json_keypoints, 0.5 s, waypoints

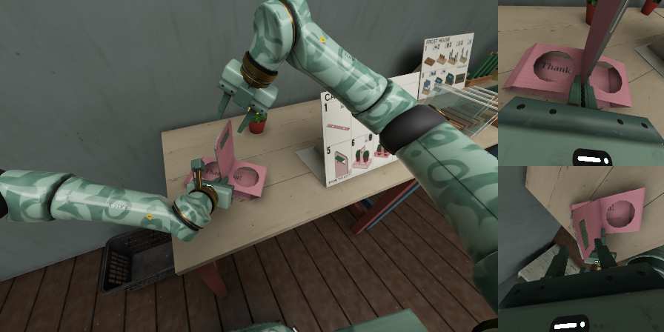R 557 -47 1048, 21 42 -88, -38 -80 -47, 50. L 528 -7 864, 78 -38 -50, -43 -90 0, 3. Base. Head -11 47. Camera 179 -16 1290, 67 -14 -73, -20 -98 0
{"right": {"points": [532.6, -98.0, 1154.2, 570.5, -19.6, 1064.6, 544.1, -75.1, 1031.9]}, "left": {"points": [434.4, 37.9, 923.2, 523.2, -17.7, 863.7, 533.2, 3.1, 863.6]}, "base": [0.0, 0.0, 0.000], "head": [-0.199, 0.819]}

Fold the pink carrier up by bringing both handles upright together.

{"right": {"points": [524.8, -114.1, 1141.9, 566.2, -26.4, 1063.0, 541.6, -78.1, 1023.4]}, "left": {"points": [434.7, 37.7, 923.1, 524.3, -16.4, 863.8, 533.0, 1.6, 863.7]}}
